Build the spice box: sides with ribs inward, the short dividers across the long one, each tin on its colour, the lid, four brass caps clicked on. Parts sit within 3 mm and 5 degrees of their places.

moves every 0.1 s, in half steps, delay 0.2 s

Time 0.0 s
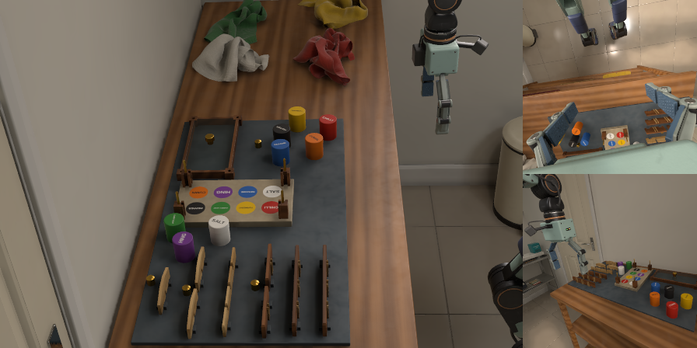C538 R579750615500600500503500400138e662649614

hold
B503502500
B512506500
B524513500
B536519500
B545524500
B551527499
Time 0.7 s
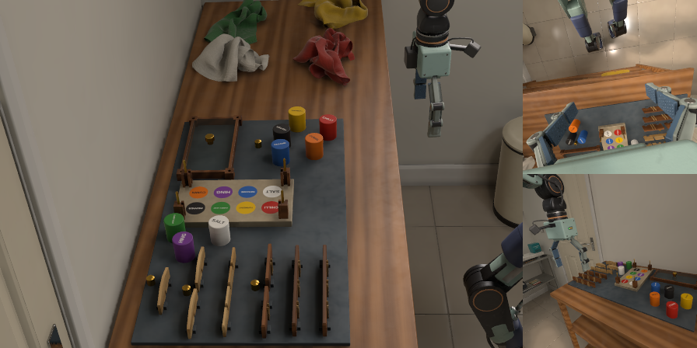C538 R571750610499600500503500400138e654649609

B555529499
B555530500
B553529500
B547525500
B540521499
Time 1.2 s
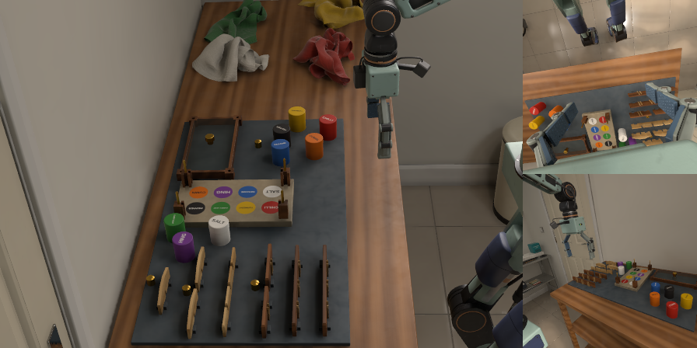C538 R542750593500600500503500400138e625649592

B530516500
B518510500
B507504500
hold
hold
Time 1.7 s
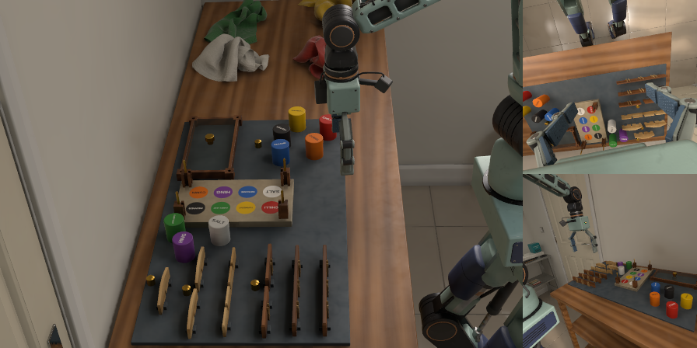C538 R528750585500600500503500400138e611649584

hold
hold
R498502501500500500461
R490506508
R481514521500502500500
R460528540
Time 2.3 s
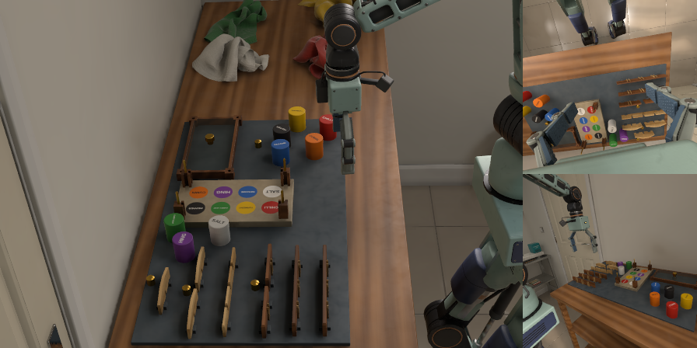C538 R528750586500600500503500400136e611649584

R444538554500504500500
R435548562500504500500
R430552570501504502500
R430556570501504502500
R431556568501504502500
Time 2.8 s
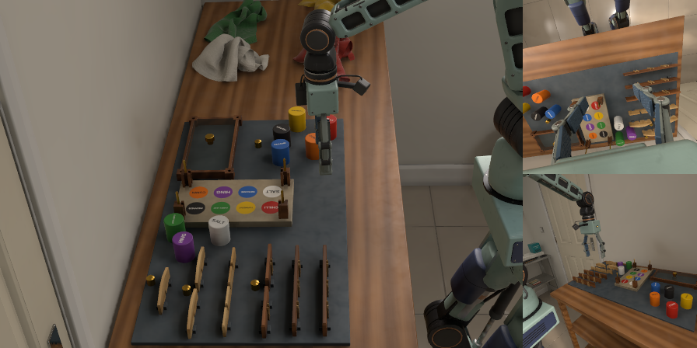C538 R515760598500600500500500400099e591654581

R433560567501506502500
R434564566
R437568561501504502500
R439574556501504502500
R450576547
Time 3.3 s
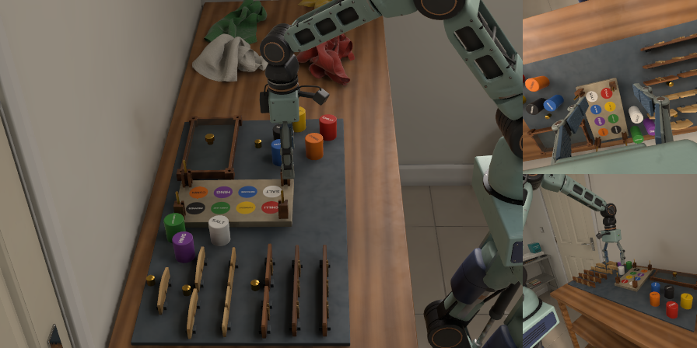C538 R497776617501600499496499400099e566667586

R463574535501502502500
R478556520
R490534506
R498516501
hold
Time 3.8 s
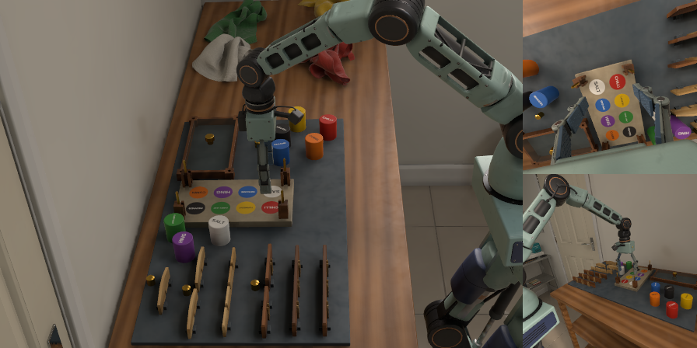C538 R487794627501600499494499400099e554679592

R500502500
hold
hold
R504512505501502502500
R509526507
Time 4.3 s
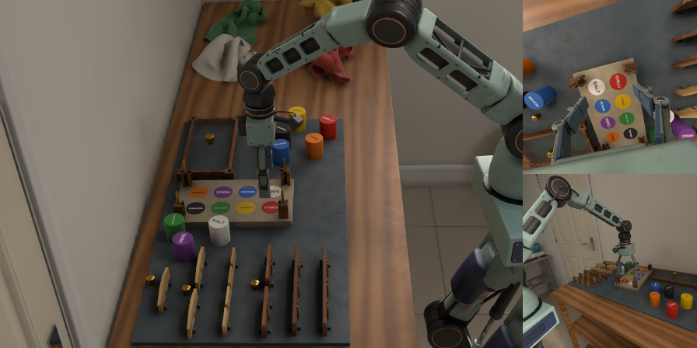C538 R487796627500600500494500400099e554679592

R507540506
R503548503
R511540500
R519524499
R525510498
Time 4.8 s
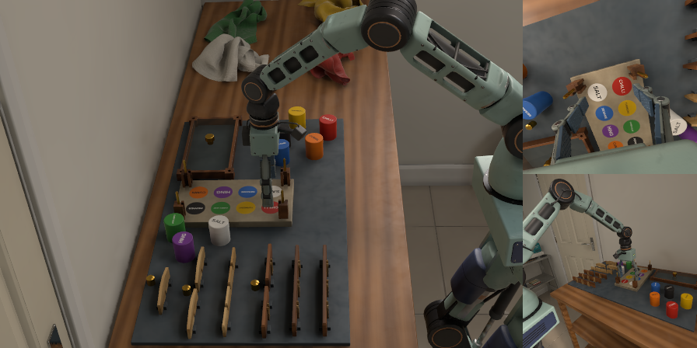C538 R489805628500600500493500400099e551682593

R531504496
R540500496
R559500495
R573502493
R579504493
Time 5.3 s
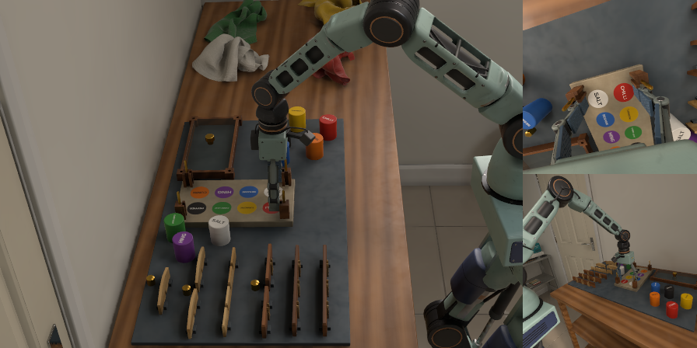C538 R494806627497600501493501400099e555678593

R580502495
R580502495
R578502496
R580502495
R580502495
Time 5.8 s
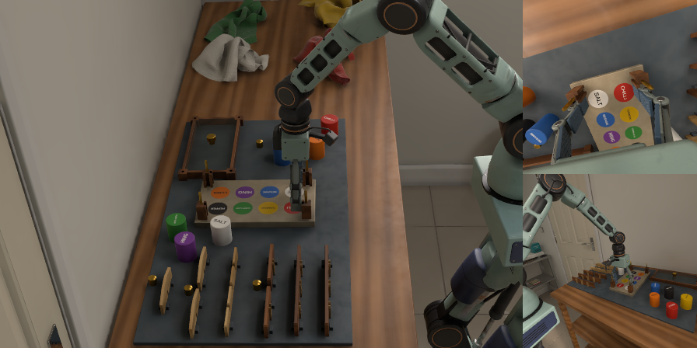C538 R507806626497600501493501400099e561672593

R582504494
R574504495
R559504495
R524504496
R493504499e482514492
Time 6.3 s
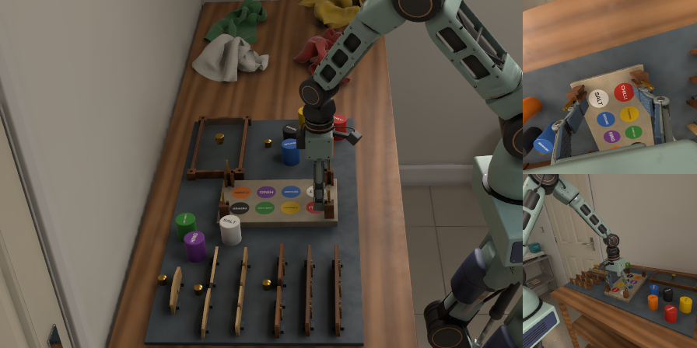C538 R519806626497600501493501400099e567667594

R485504500
hold
hold
hold
hold
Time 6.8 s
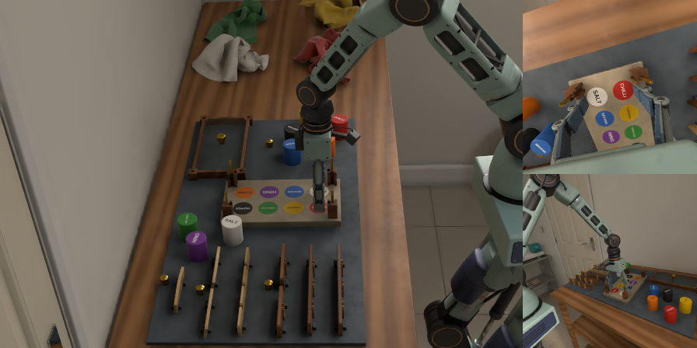C538 R518807626499600500493500400099e565669593

R500486500
R500468500
R498450494500498500500
R496442484500492500460
R488452455500476500460
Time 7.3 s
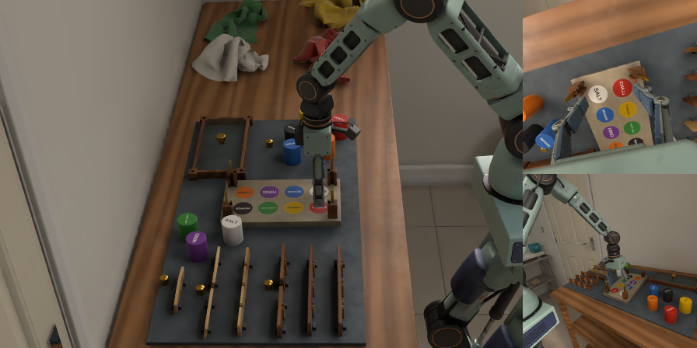C538 R518802625499600500493500400099e567667592

R477468423500458500460
R470486402502446499460
R467498395502442499460
R466504393499440498466
R466506393497440499500
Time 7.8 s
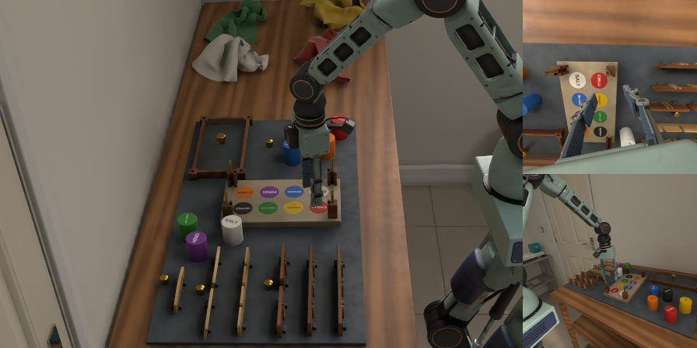C538 R512793608499600501526501404059e573662586

R466506393498442501500
R469508394500442500500
R465508391500440500500
R463506392498440501500
R465506391498440501500
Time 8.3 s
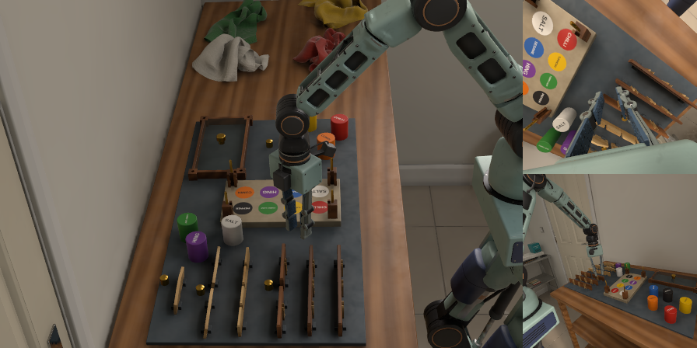C538 R502795576500600500577500437026e568666576

R467506395498442501500
R470506402498446501500e475526465
R473508414498454501500
R482510436500466500500
R490512465500480500500
